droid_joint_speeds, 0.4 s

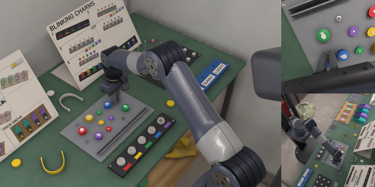R joints 15 66 51 0 64 -14, 645 -151 821, -1 0 -100, 0 100 0, 11. Torso joints 490. Base. Camera -52 570 1874, 43 -55 -71, -79 -62 0

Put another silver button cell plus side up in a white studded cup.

[0.01, -0.28, 0.32, -0.01, -0.04, 0.00, 0.93, 0.000, 0.000, 0.000, 0.000]
